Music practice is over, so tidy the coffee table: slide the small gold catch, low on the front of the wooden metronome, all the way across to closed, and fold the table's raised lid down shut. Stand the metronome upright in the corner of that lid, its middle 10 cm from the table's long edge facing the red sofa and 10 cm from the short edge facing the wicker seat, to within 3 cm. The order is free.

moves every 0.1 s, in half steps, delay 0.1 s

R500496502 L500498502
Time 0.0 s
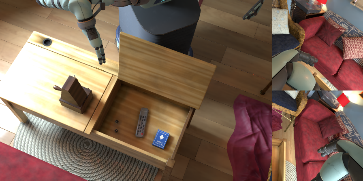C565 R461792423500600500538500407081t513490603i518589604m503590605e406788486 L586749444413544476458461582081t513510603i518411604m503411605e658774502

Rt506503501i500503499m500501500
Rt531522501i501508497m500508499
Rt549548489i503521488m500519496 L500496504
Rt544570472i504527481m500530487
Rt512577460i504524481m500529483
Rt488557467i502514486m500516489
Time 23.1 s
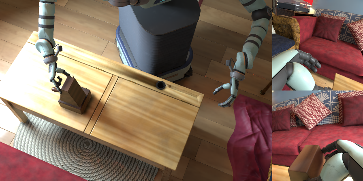C565 R416875430573558464456500410045t513506605i512591603m505537556e408804520 L588865406423557473467500594046t513490604i518432605m504431605e645846508

hold
R502494502t502530495i502469505m500501498
R504490502t502531494i502467505
R504484504
R502476504t504533493i502466504
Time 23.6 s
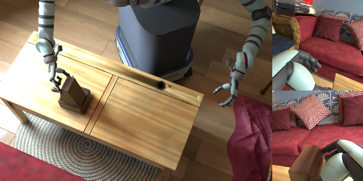C565 R416875430573558464456501410045t511506604i512590603m505538554e408803520 L587865406423558473467500594046t513490604i518432605m504431605e645846508

R500466502498500500500
R500458502t509535493i502467504m500500499
R502462502t505527491i503471497
R502470500t503521493i504471489
Rt501522494i503475488
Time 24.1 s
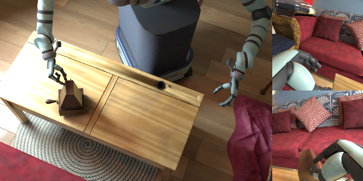C565 R416867430573558464456500410000t514538598i514556607m505538553e408797521 L588865406423557473467500594046t513490604i518432605m504431605e645846508

R502494502t501514498i501487493
Rt501512497m500500501
Rt499485506i497503502m500499510
Rt499489506i498501501
Ri498499501
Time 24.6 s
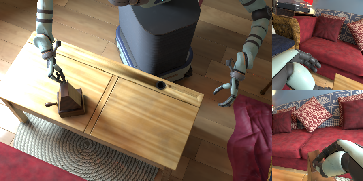C565 R416866430573558464456500410000t513544601i514553605m505537558e408796522 L588865406423557473467500594046t513490604i518432605m504431605e645846508

Ri500496500
Ri500495500
R498496500500498500500t500491500i500499500
R487494493500492500500t500485500i499507500
R477494488500484500500t500481500i499513500
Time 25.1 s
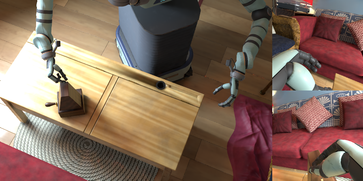C565 R415865430574558465457500410000t513533605i513550605m505537563e408796521 L588865406423557473467500594046t513490604i518432605m504431605e645846508

R472494484500482500500t500480500i500517500
R470494483500482500500t500480500i500519500
R470494485498482500500t500480500i500519500
R474496484498482500500t500481499i500519499
R479498486500482500500t500483499i500515499
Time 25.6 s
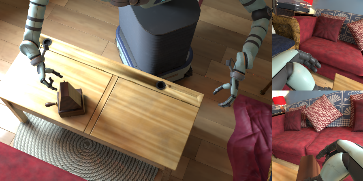C565 R407865425579557478474500403039t512504605i513575606m505537563e405796508 L588865406423557473467500594046t513490604i518432605m504431605e645846508

R483500486500480502500t500488498i500511498
R485500487500480502500
R487500489500482500500
R489500489500482500500
R489500487500482502500
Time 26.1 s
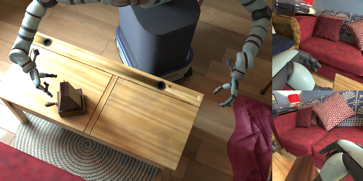C565 R403866422582557494492500400061t512490603i512589604m505537563e404800495 L588865406423557473467500594046t513490604i518432605m504431605e645846508

R489502487500482502500
R489502489500482500500
R489500489500482500500
R491500491500484500500
R495498494
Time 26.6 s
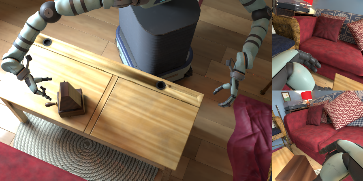C565 R399867418582557508510500400061t512490603i512589604m505537563e407809482 L588865406423558473467500594046t513490604i518432605m504431605e645846508

hold
hold
hold
R514506505
R527514506500498500500
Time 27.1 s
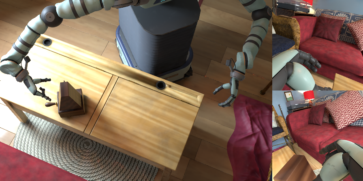C565 R399868418581557510512500401061t512490603i512589604m505537563e408812479 L588865406423557473467500594046t513490604i518432605m504431605e645846508

R531516507
R533518505
R531518505
R529516505
R523510506
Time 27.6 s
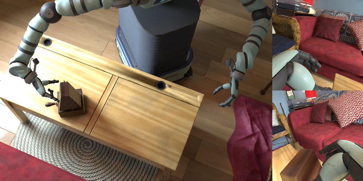C565 R407874419581557511513500401061t512490603i512589604m505537563e407811483 L588865406423557473467500594046t513490604i518432605m504431605e645846508

R516506504
R508502503
hold
hold
Rt500507501i500497501
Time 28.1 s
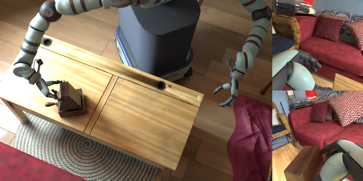C565 R410876419581557511513500401061t512490603i512589604m505537563e406811485 L588865406423557473467500594046t513490604i518432605m504431605e645846508

Rt500510501i500495501
Ri500496501
R502496502t500506501i500494501
Ri500498501
Rt501513501i501486502m500500498
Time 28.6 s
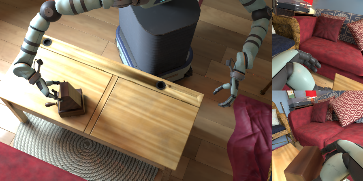C565 R410876419581557511513500401050t512498604i512584605m505537563e406811485 L588865406423557473467500594046t513490604i518432605m504431605e645846508

Rt501526499i501474502m500500497
Rt502535496i502463499
Rt502535496i502466499m500500497
Rm500500497
hold
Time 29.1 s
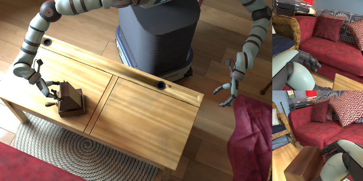C565 R410876419581557511513500401046t512500605i513581605m505537559e406811485 L588865406423557473467500594046t513490604i518432605m504431605e645846508

Rm500500497
hold
hold
Rm500500498
hold
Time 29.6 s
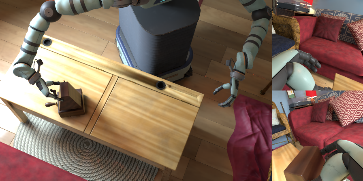C565 R410876419581557511513500401046t513500605i513581605m505537556e406811485 L588865406423557473467500594046t513490604i518432605m504431605e645846508

hold
Rm500501498
hold
hold
hold
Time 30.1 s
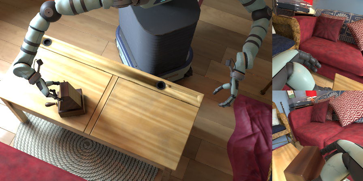C565 R410876419581557511513500401047t513500605i513582605m505538553e407811485 L588865406423557473467500594046t513490604i518432605m504431605e645846508

hold
hold
hold
R500494504
R500490504
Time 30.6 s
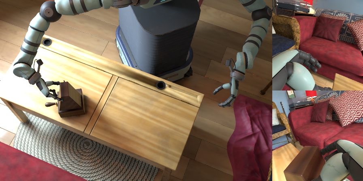C565 R410876419581557511513500401047t513500605i513582605m505538553e407811485 L588865406423557473467500594046t513490604i518432605m504431605e645846508

R502484502
R502478502
R500472502
R500466502t507535496
R500462502
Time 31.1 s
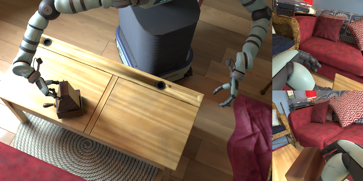C565 R410873419581557511513500401047t507500604i512581605m505538553e406808486 L587865406423558473467500594046t513490604i518432605m504431605e645846508

R500464502t511535497i502467499
R500470502
R500476502
R500482502
hold
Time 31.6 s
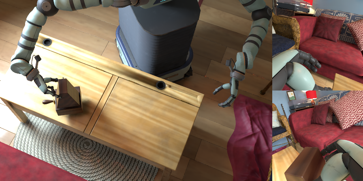C565 R410867419581557511513500401047t511500605i511581605m505538553e405802486 L588865406423558473467500594046t513490604i518432605m504431605e645846508

hold
R510490499
R524488494
R539486486500502500500
R552486481
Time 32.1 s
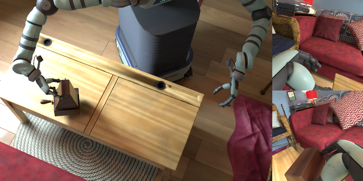C565 R414866418581557510513500401047t510500605i510581605m505538553e405801487 L587865406423558473467500594046t513490604i518432605m504431605e645846508

R570486473e500494500
R583486468500502500500e500496496
R591486465e503490484
R595488465498502500500
R599490463498504500500
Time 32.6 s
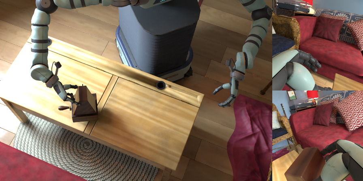C565 R436866409582557509511500401047t510500605i511581605m505538553e405798486 L587865406423558473467500594046t513490604i518432605m504431605e645846508

R599488461
R599488463500502500500
R599488463500504500500
R599490461
R597490461500502502500
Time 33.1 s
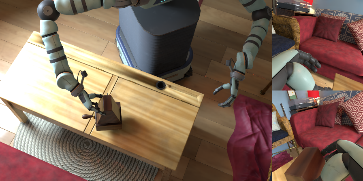C565 R464865397582557506508500400047t511500605i511581605m505538553e407800477 L588865406423558473467500594046t513490604i518432605m504431605e645846508

R597490461500504502500
R599490461
R599488463498502500500
R597488463498502500500
R597488461500504500500
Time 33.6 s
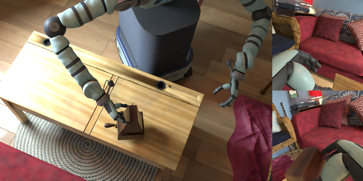C565 R491866386582557505506500400047t510500605i511581605m505538553e414805461 L588865406423558473467500594046t513490604i518432605m504431605e645846508

R597488461
R595488463498502502500
R591490463498502502500
R581498468
R568504476498502500500
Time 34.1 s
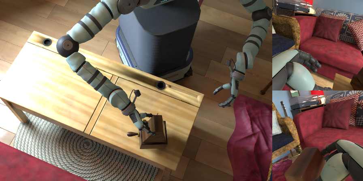C565 R518866375582557503503500400047t510500605i511581605m505538553e427811442 L588865406423558473467500594046t513490604i518432605m504431605e645846508

R549510483
R533514489
R515518493
R502518498500502502500
R496512500
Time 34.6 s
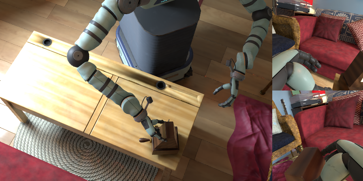C565 R528873370582557502502500400047t511500605i511581605m505538553e437819435 L588865406423557473467500594046t513490604i518432605m504431605e645846508

R494506503500500500500
R494504505
R496502502
R498500502
hold
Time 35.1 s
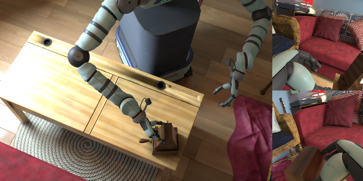C565 R526875370582557502502500400047t513500605i511581605m505538553e437822436 L588865406423557473467500594046t513490604i518432605m504431605e645846508

hold
hold
R502498502t503527499i501476501
R502496502t501509501i500492502
R502494502t499500500i500501500
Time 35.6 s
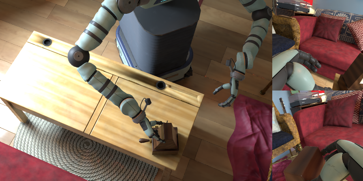C565 R526875370582557502502500400048t513499605i511581605m505538553e437822436 L588865406423557473467500594046t513490604i518432605m504431605e645846508

R502492502t500499500
Rt501499500i500501500
R496492502t502499501i501502500
R472484503t502496500i501505499m500500501
R446478501t501493499i502505499m500499504
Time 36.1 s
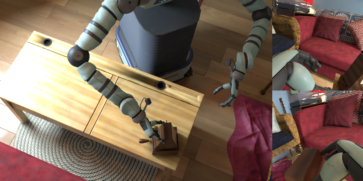C565 R526874370582557502502500400054t512495605i511585605m505538553e437821436 L588865406423557473467500594046t513490604i518432605m504431605e645846508

R432480506498502500500m500500505
R433482516496504500500t500497499i501502500m500500505
R451498537490512505500m500500505e460518550
R469512557485520507500m500499504
R476518564481524508500m500499503
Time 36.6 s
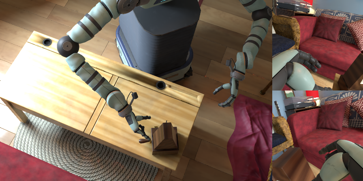C565 R510872375580560493495495400061t513489603i513589604m505537560e426818445 L588865406423557473467500594046t513490604i518432605m504431605e645846508

R478522566479526508500m500499502
R484528566479526508500
R492534561479526508500e512594587
R503546556479526508500e536600585
R515556551479526508500e556604587
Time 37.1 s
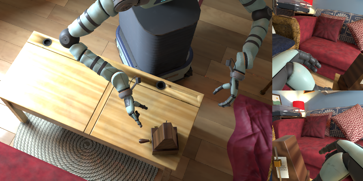C565 R505881391569561463473474407061t513490603i513589604m505536562e422840470 L588865406423557473467500594046t513490604i518432605m504431605e645846508

R526562544481524508500e576598579
R531566535483522508500e582584565
R528554525486518505500
R522536518490512505500
R511518511494506503500
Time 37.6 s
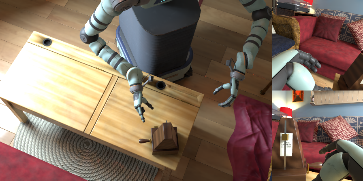C565 R511897400555558440457458420061t513490603i513589604m505536562e440863490 L588865406423557473467500594046t513490604i518432605m504431605e645846508

hold
hold
R500496500
hold
hold
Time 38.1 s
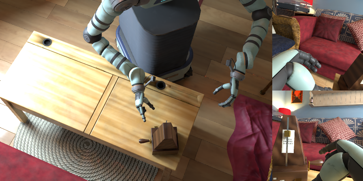C565 R512899401554557438456457421061t513490603i513589604m505536562e443865492 L588865406423557473467500594046t513490604i518432605m504431605e645846508

hold
R500496500
hold
hold
hold
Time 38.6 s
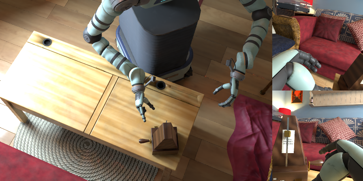C565 R512899401554557438456457421061t513490603i513589604m505536562e443866492 L588865406423557473467500594046t513490604i518432605m504431605e645846508

Rt502502501i500501500m500500501
Rt524516502i502509496m500501512
Rt545542493i505517491m498520536
Rt547565477i508528480m498563539
Rt521577462i508525480m499589512
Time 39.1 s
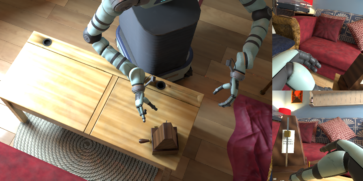C565 R512899401554557438456457421046t546512603i516598600m504542587e443866492 L588865406423557473467500594046t513490604i518432605m504431605e645846508

Rt494563464i505518483m501575489
Ri502506493m501539480
Rt484516492i500501499m500507494
Rt492499503i496485513m499483511
Rt493485509i492456523m499443516
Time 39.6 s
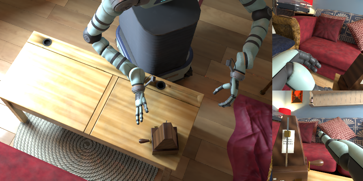C565 R512899401554557438456457421024t551585564i522617585m504625589e443866492 L588865406423557473467500594046t513490604i518432605m504431605e645846508

Rt487472510i493434520m501418489
Rt478463503i496442509m502430466
Rt476466497i500460498m502464462
Rt482476494m501491479
Rt490488497i501492498
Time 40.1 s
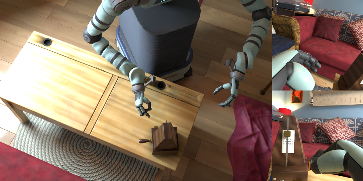C565 R512899401554557438456457421000t526546571i514546606m505537569e443866492 L588865406423557473467500594046t513490604i518432605m504431605e645846508

Rt496495499m500499498
R505504493t498497499m500500496
R520518476i500499500
R529528463
R531532461
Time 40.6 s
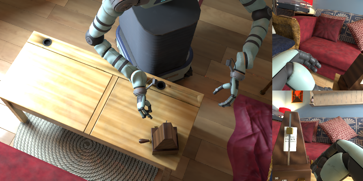C565 R515902397554557438456457421000t518537568i514541605m505537563e446867490 L588865406423557473467500594046t513490604i518432605m504431605e645846508

R525530468500498500500e534508459
R512524477
R505522486
R502522496
R500522500
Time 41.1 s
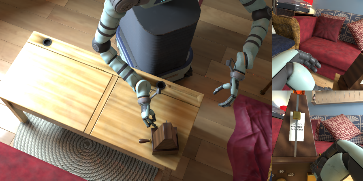C565 R519911390555557439457456421000t518537568i514540605m505537563e454869481 L588865406423557473467500594046t513490604i518432605m504431605e645846508

R498520500
R498524502
R498528502
R498522500
hold
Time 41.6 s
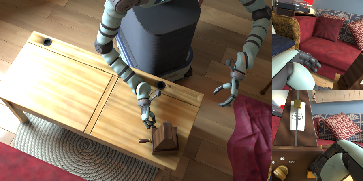C565 R519917390555557438457456421000t518537568i515540605m505537563e457870480 L588865406423557473467500594046t513490604i518432605m504431605e645846508

hold
hold
R498506500i500498499
hold
R499494510
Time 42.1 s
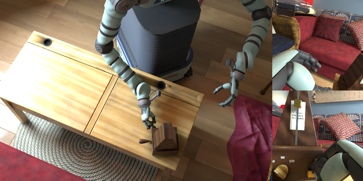C565 R519917390555556438457456421000t518537568i515542605m505537563e458870480 L588865407423557473467500594046t513490604i518432605m504431605e645846508

R498480520i499499500
R493462529
R489452537i500499500
R482440546e459486536
R477430554e450480543
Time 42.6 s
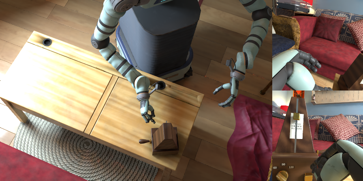C565 R518909397554557439457457421000t518537568i514541605m505537563e453870487 L588865406423557473467500594046t513490604i518432605m504431605e645846508

R475428559e454478546
R477430556e458478544
R480442546e467480535
R485458534e478486524
R492474519e489492511
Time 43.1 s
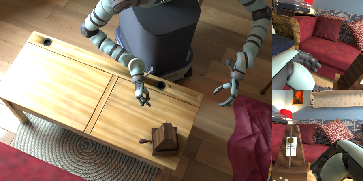C565 R511892411555558439457457421000t518537568i514540605m505537563e440863499 L588865406423557473467500594046t513490604i518432605m504431605e645846508

hold
hold
R500498502500500500500
hold
hold
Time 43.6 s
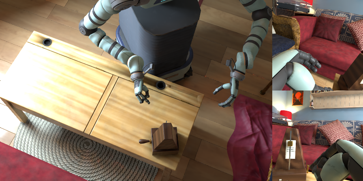C565 R511890413554557439457457421000t518537568i514540605m505537563e438862501 L588865406423557473467500594046t513490604i518432605m504431605e645846508

hold
hold
hold
hold
hold
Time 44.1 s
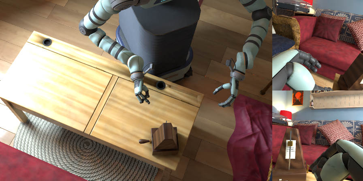C565 R511890413555557439457457421000t518537568i514540605m505537563e438862501 L588865406423557473467500594046t513490604i518432605m504431605e645846508

hold
hold
hold
hold
hold
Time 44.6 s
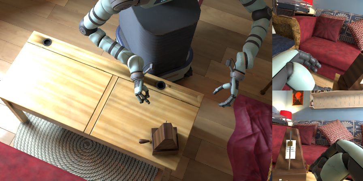C565 R511890413555557439457457421000t518537568i514540605m505537563e438862501 L588865406423557473467500594046t513490604i518432605m504431605e645846508

hold
hold
hold
hold
hold
